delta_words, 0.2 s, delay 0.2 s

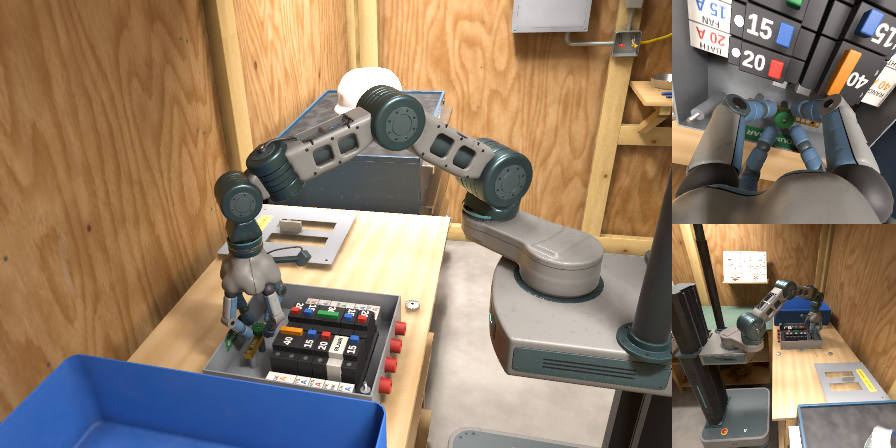R -184 636 815, 0 100 0, -68 0 -73, 33, tips 0 -26 158, 26 0 158, 0 26 157, -26 0 157. Base. Camera 704, -3 47 88, 100 6 0

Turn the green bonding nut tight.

R up 1 ccw 55 open 1t500500499i500500500m500500500r500500500 B500500500
